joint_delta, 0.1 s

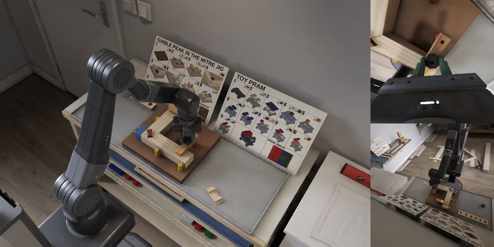R joints 5 38 91 0 51 -40, 527 -106 133, 0 0 -100, 58 -81 1, 34. Torso joints 470. Base. Camera -173 -611 1226, 53 39 -75, 59 -80 0

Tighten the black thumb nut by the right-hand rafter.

R503499499505501756492 B500500500
